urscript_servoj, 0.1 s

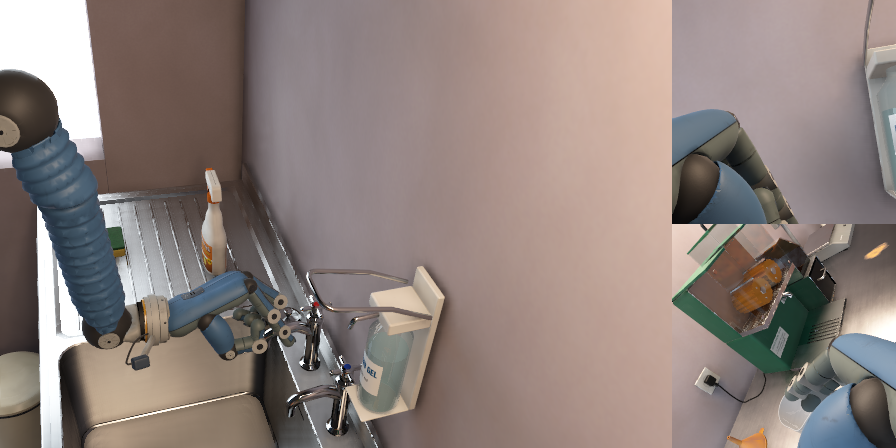R joints 136 11 43 137 19 57 47, 584 86 1253, 35 86 -37, 84 -47 -28, 154, tips 26 -17 196, 37 167 199, 7 168 200, -22 168 194. L joints 127 22 -18 117 17 79 28, 690 693 1147, 73 33 -60, -22 -72 -66, 0, tips 38 -70 129, 32 -77 198, 11 -70 120, -19 -65 107. Torso joints 405. Camera 1053 -92 2048, -28 76 -59, 91 41 10
servoj([2.3664, 0.1949, 0.7478, 2.3860, 0.3386, 0.9904, 0.8290]) # right
rq_move(0) # right
set_thumb([0.026, -0.017, 0.196]) # right
set_index([0.037, 0.167, 0.199]) # right
set_middle([0.007, 0.168, 0.200]) # right
set_ring([-0.022, 0.168, 0.194]) # right
servoj([2.2086, 0.3777, -0.3104, 2.0502, 0.2905, 1.3804, 0.4829]) # left
rq_move(255) # left
set_thumb([0.038, -0.070, 0.129]) # left
set_index([0.032, -0.077, 0.198]) # left
set_middle([0.011, -0.070, 0.120]) # left
set_ring([-0.019, -0.065, 0.107]) # left
set_torso([0.405])

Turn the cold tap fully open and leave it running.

servoj([2.3652, 0.1975, 0.7471, 2.3872, 0.3338, 0.9904, 0.8295]) # right
servoj([2.1659, 0.3803, -0.3168, 1.9770, 0.2806, 1.3361, 0.4566]) # left
set_thumb([0.038, -0.070, 0.128]) # left
set_index([0.032, -0.076, 0.199]) # left
set_middle([0.010, -0.069, 0.120]) # left
set_ring([-0.019, -0.065, 0.106]) # left
